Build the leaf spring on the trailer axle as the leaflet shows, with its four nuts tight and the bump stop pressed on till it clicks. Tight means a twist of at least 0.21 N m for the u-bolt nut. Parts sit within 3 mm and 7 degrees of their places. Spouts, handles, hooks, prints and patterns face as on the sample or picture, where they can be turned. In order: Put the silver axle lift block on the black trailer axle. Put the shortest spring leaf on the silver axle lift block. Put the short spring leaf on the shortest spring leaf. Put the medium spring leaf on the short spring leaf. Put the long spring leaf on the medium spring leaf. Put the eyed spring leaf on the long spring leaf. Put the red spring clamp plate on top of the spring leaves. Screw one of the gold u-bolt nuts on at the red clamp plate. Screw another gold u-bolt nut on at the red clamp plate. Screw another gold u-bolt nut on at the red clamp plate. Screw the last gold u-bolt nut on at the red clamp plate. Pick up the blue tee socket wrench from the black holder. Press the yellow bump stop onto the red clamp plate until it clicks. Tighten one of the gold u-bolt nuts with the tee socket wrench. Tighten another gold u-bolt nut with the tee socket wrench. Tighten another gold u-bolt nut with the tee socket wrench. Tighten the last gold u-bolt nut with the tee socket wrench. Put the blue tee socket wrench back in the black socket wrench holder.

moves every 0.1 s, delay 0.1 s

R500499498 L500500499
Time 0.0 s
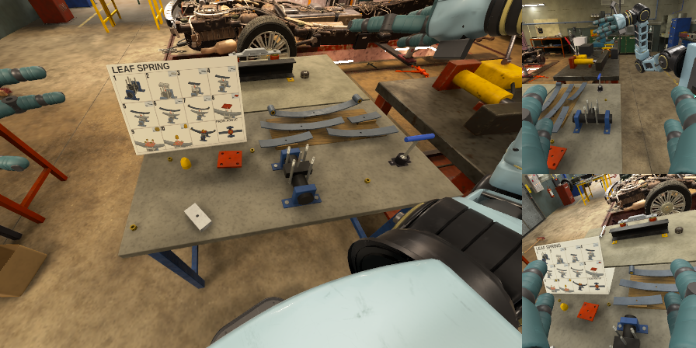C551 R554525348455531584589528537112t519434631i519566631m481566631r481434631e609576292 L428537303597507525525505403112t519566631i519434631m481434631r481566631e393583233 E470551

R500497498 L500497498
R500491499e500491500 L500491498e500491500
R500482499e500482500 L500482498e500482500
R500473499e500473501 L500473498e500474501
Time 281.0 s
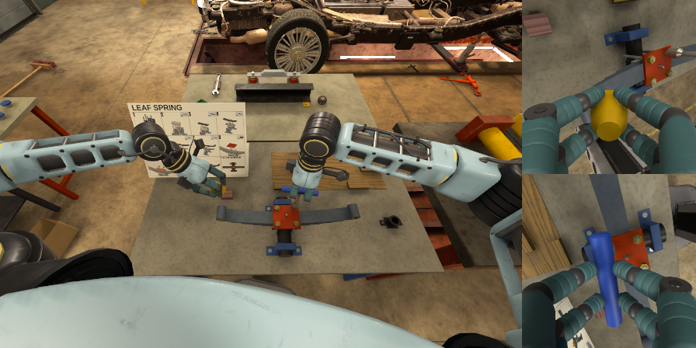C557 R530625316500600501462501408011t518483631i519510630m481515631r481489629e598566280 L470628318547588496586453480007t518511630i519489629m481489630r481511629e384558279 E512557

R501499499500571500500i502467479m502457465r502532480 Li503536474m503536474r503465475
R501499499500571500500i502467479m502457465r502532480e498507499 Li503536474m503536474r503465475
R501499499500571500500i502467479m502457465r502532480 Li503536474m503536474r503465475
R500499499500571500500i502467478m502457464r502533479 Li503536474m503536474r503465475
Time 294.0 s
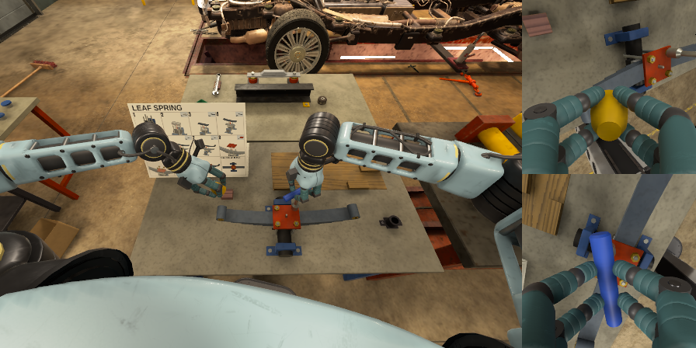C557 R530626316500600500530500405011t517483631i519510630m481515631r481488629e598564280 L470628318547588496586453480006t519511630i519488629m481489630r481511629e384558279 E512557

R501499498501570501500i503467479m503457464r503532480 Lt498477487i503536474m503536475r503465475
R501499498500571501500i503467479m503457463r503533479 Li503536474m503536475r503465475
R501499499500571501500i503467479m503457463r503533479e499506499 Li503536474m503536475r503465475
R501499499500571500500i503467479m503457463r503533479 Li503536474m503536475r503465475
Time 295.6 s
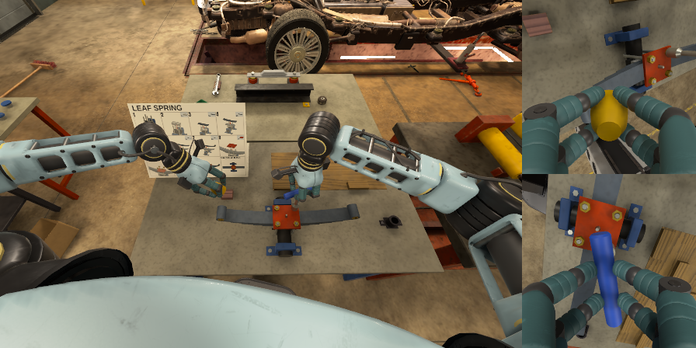C557 R530626316500600500483500599011t517483631i519510630m481515631r481488629e596577277 L470628318547588496586453480006t519511630i519488629m481489630r481511629e384558279 E512557

R502499499501571500500i503467479m503457463r503532480 Li503536474m503536475r503465475
R502500499501571500500i503467479m503457463r503532480 Li503536474m503536475r503465475
R501499498501571500500i503467479m503457463r503532480e496512495 Li503536474m503536475r503465475
R501499498501571500500i503467479m503457463r503532480 Li503536474m503536475r503465475
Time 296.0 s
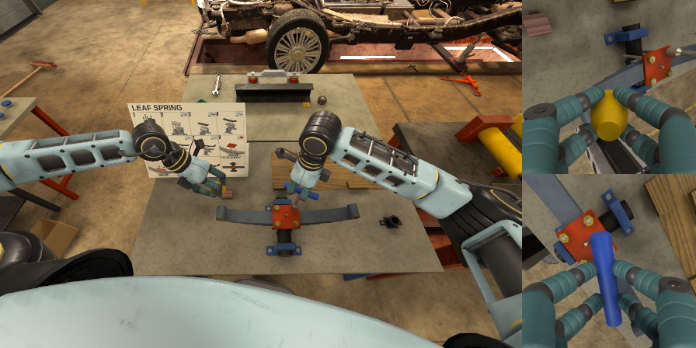C557 R531626317500600500561500579011t517483631i519510630m481515631r481488629e595581276 L470628318547588496586453480006t519511630i519488629m481489630r481511629e384558279 E512557

R501499498501571500500i503467479m503457463r503532480 Li503536474m503536475r503465475
R502499498501568500500i503467479m503457463r503532480 Li503536474m503536475r503465475
R501494498501545500500i503467479m503457463r503532480 Li503536474m503536475r503465475
R501488498501515500500i503467478m503457463r503532480 Li503536474m503536475r503465475
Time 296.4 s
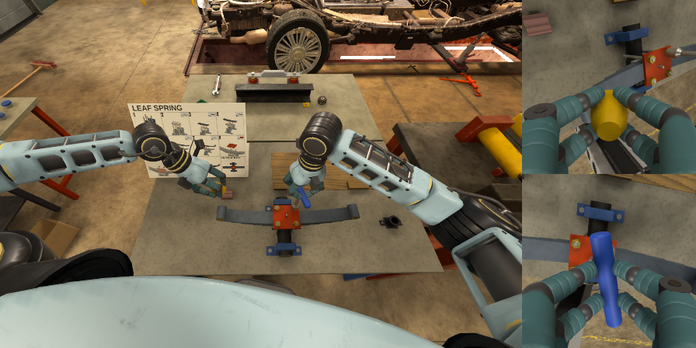C557 R531626316500600499600500509011t517483631i519510630m481515631r481488629e593586274 L471628318547588496586453480006t519511630i519488629m481489630r481511629e384558279 E512557

R501488499501480500500i503467478m503457463r503532480e504489505 Li503536474m503536475r503465475
R501492499501454500500i503467478m503457463r503533479e506485507 Li503536474m503536475r503465475
R501496499500438500500i503467479m503457463r503533479e507484506 Li503536474m503536475r503465475
R501498498500432500500i503467479m503457463r503533479e506485505 Li503536474m503536475r503465475
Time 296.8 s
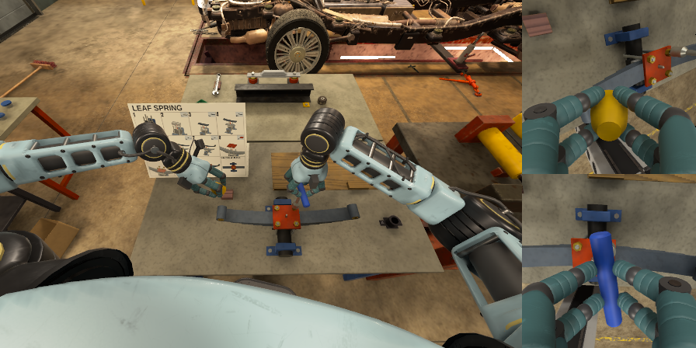C557 R531623316500600500599500514011t517483631i519510630m481515631r481488629e594584274 L471628318547588496586453480006t519511630i519488629m481489630r481511629e384558279 E512557

R501498498500430500500i503467479m503457463r503533479 Li503536474m503536474r503465474
R501499498500430500500i503467478m503457463r503533479 Li503536474m503536474r503465474
R501499498500430500500i503467479m503457464r503533480 Li503536474m503536475r503465475
R501499498499430500500i503467479m503457463r503533479 Li503536474m503536475r503465475
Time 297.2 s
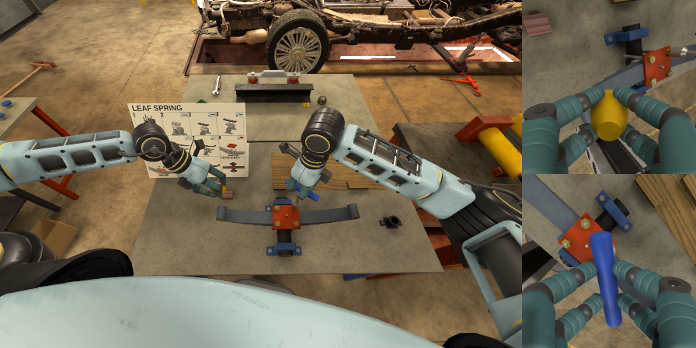C557 R531623316500600500559500581011t517483631i519510630m481515631r481488629e596580276 L470628318547588496586453480006t519511630i519488629m481489630r481511629e384558279 E512557

R501498499500430500500i503467479m503457463r503533479 Li503536474m503536475r503465475
R501499499500430500500i503467479m503457463r503533479e503486505 Li503536474m503536474r503465474
R501498499500430500500i503467478m503457463r503533479 Li503536474m503536474r503465474
R501499498500430500500i503467478m503457463r503533479 Li503536474m503536475r503465475
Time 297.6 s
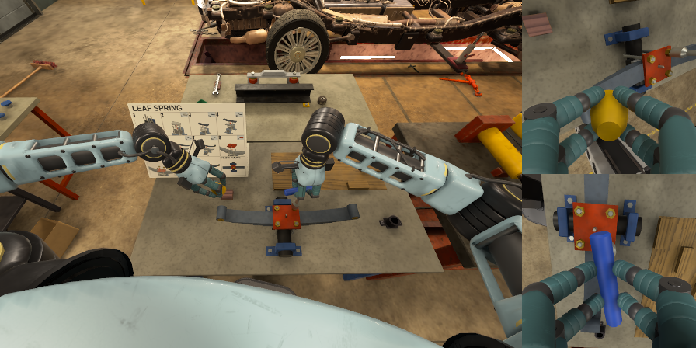C557 R531623316500600500481500598011t517483631i519510630m481515631r481488629e597576277 L470628318547588496586453480006t519511630i519488629m481489630r481511629e384558279 E512557

R501498498500430500500i503467479m503457463r503533479 Li503536474m503536475r503465475
R501498498500430499500i503467479m503457463r503533479 Li503536474m503536475r503465475
R501499498500430499500i503467479m503457463r503533479 Li503536474m503536474r503465474
R501499499500430499500i503467479m503457463r503533479 Li503536474m503536474r503465474
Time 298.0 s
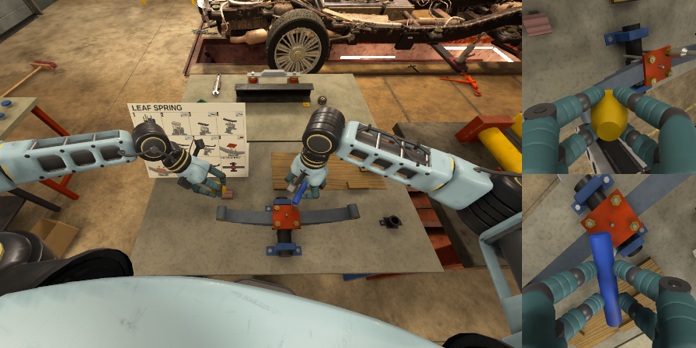C557 R531623316500600500415499553011t517483631i519510630m481515631r481488629e598572278 L470628318547588496586453480006t519511630i519488629m481489630r481511629e384558279 E512557

R501499499499429500500i503467479m503457463r503533479e500488504 Li503536474m503536475r503465475
R500498499499429500500i503467479m503457463r503533479 Li503536474m503536475r503465475
R501498498500430500500i503467479m503457463r503533479 Li503536474m503536474r503465474
R501498498500430500500i503467479m503457463r503533479 Li503536474m503536474r503465474
